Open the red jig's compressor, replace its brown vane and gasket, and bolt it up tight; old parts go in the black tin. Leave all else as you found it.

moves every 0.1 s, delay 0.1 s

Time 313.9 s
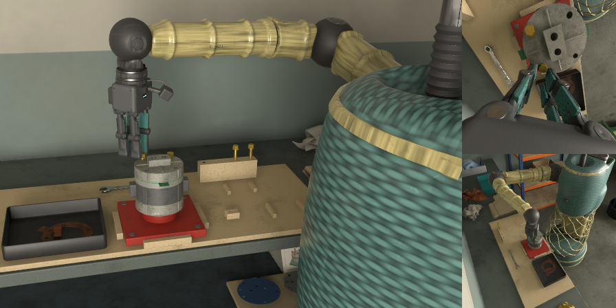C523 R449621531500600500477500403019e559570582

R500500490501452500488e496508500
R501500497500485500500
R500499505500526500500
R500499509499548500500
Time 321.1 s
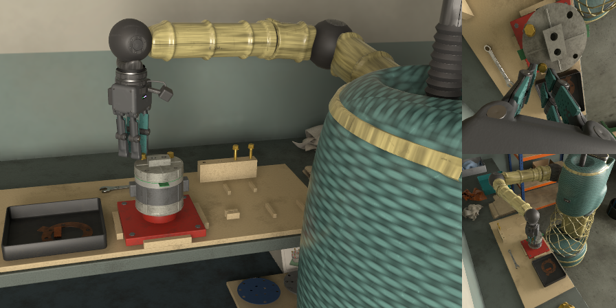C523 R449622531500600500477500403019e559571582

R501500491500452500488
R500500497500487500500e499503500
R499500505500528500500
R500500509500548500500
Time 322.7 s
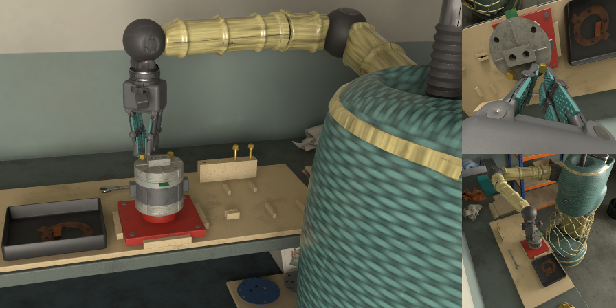C523 R455622535500600500403500523013e567565583

R496499501500479500510
R492499501500458500506e493509500
R491500499501451500500e489511499
R491501496501450500500e490509499
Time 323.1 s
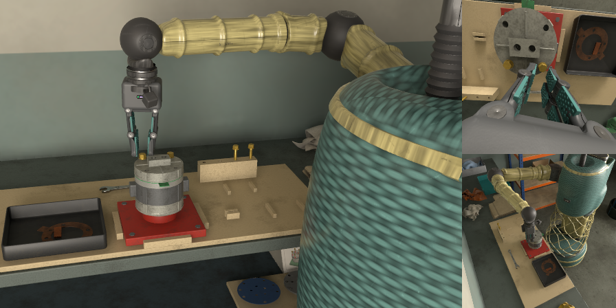C523 R453622536500600500401499483019e565566583

R491500495501450500500e489507498
R492499494501450500500e490506498
R494500493500449500500e490507498
R496500491500448500500e493507499
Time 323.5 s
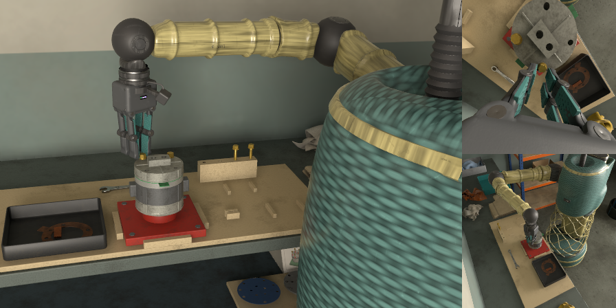C523 R449621533500600500441500420020e561570583

R497500490501448500500e493508499
R498500490501449500500
R500500491501452500488
R501500497500484500500
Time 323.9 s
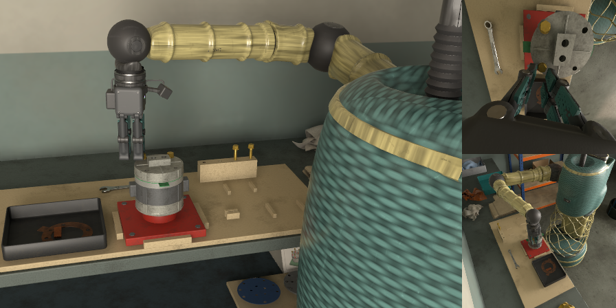C523 R448622529500600500515500401020e558573582

R500500505500526500500e501498500
R501500508500548500500e505495501
R502500509499553500500e506494501
R504500508499552500500e507493501
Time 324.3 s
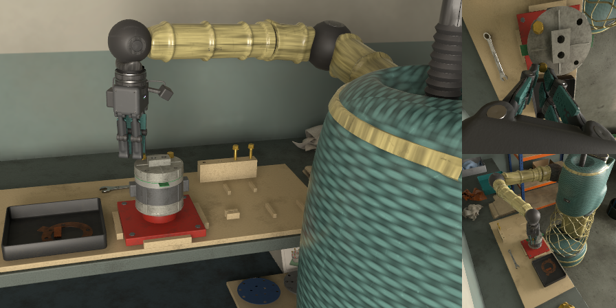C523 R448622531500600500478500402013e558572582

R505500507500551500500e507493501
R507500506500551499500e507493501
R508499505500551500500e508493501
R509499503500551500500e509492501
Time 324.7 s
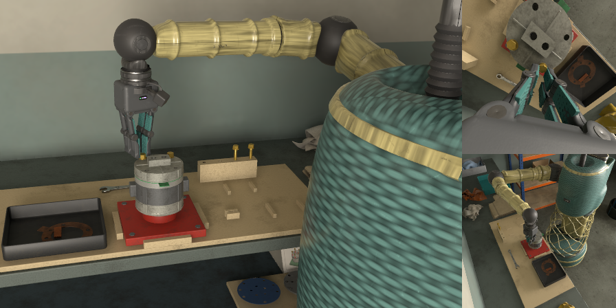C523 R451622535500600500415499447012e562569583

R509500502499550500500e509492501
R509500500499549499500e509492501
R506499499500533499510
R499499500500495499507
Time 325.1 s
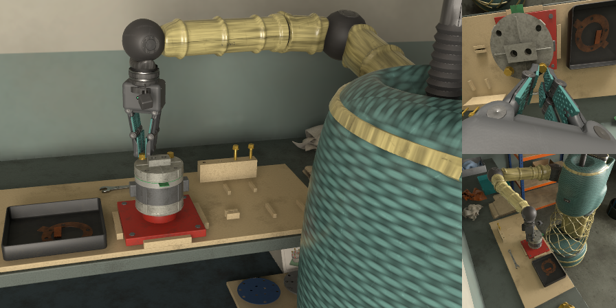C523 R455622535499600500402499517012e566566583

R493499500500464499500
R491500499500452500500e490509499
R491500497500449500500e489511499
R491500496501449500500e490510499
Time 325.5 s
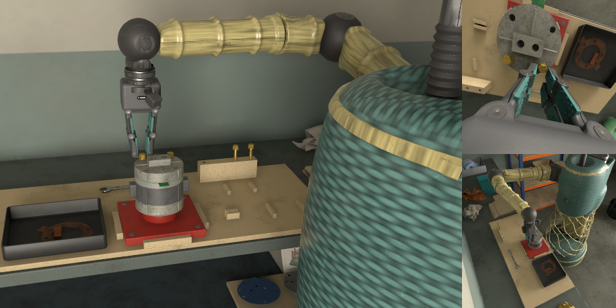C523 R452622535500600500406500466019e564567583

R492500494501449500500
R494500492501449500500
R495500491501449500500
R497500491500449500500e493508499
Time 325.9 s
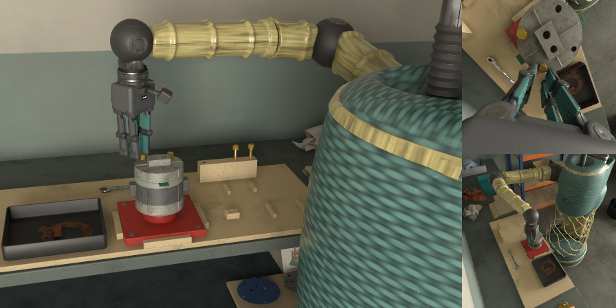C523 R449622532500600500457500410019e560570582

R499500490500448500500e495511500
R501500491500450500488e496509500
R500500497501483500500
R499499504500525500500
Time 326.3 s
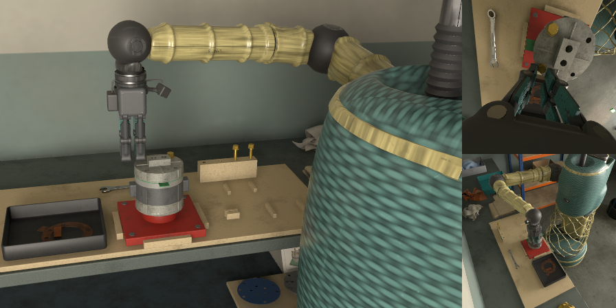C523 R449622529500600500526500403013e557574582

R499500508500547500500
R501500509500552500500e506494501
R503500509500552500500e508496502
R505500508500552500500e509495502
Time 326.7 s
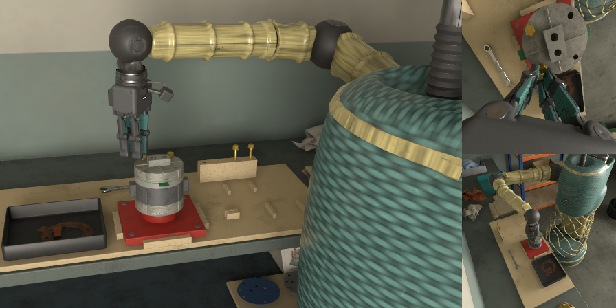C523 R449622532500600500459500409012e559571582

R506500507500551500500
R507500505500550500500
R508500504500549500500
R508500502500549500500e508493501
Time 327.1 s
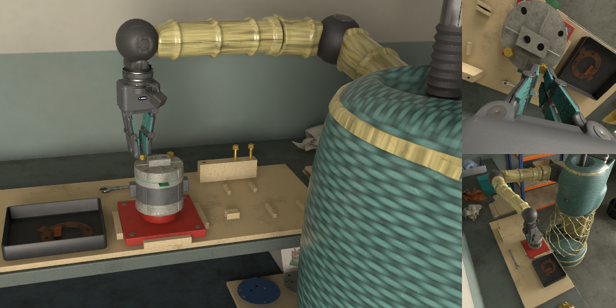C523 R452622535500600500407499463012e563568583

R509500501500549500500e508495501
R507500500500536500500
R503500500500516500500
hold
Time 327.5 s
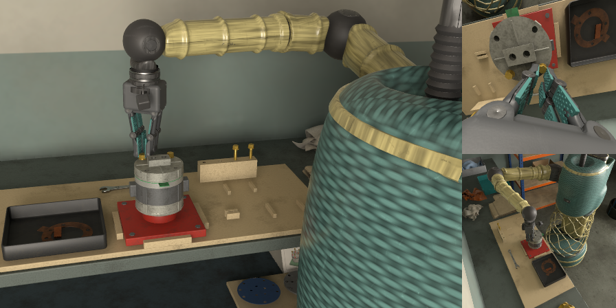C523 R455622535499600500403499522012e566566583

hold
R496499501500479499510
R492499501500458499507
R491500499500450500500e490509499
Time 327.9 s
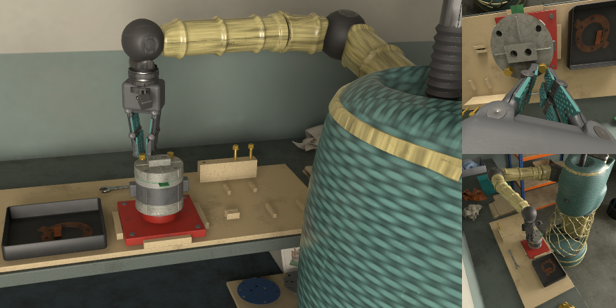C523 R454622535500600500400500502022e566566583

R491500496500449500500e489511499
R491500495501449500500e490509499
R492500494501449500500e489507498
R494500492501448500500e491505498
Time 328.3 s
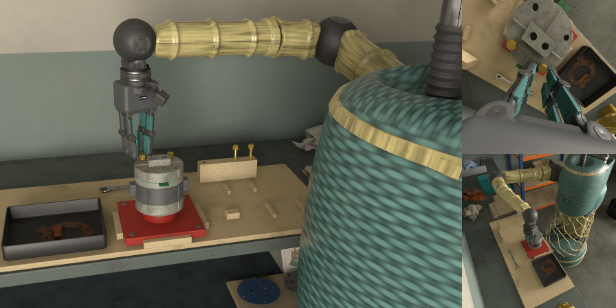C523 R450622534500600500428500431020e562570583

R495500491500448500500e491506498
R497500490500449500500e494506499
R499500490501449500500e494507499
R501500491501453500488
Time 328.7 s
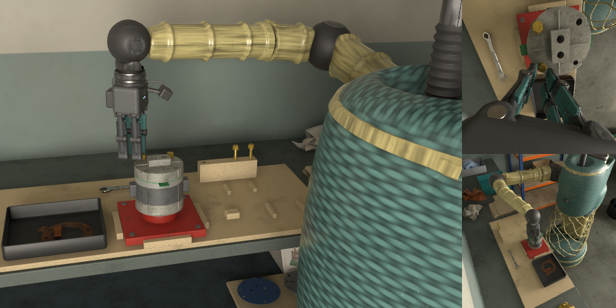C523 R448622530500600500498500400019e558572582

R500500498500489500500
R499499504499530500500
R500499508499549500500e505495501
R502499509500552500500e505496501
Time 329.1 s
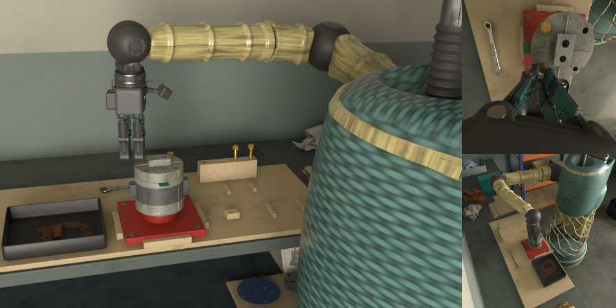C523 R449622530500600500496500400012e558572582

R504499508500552500500
R505499507500551500500
R506499506500551500500
R508499504500551500500e510494502
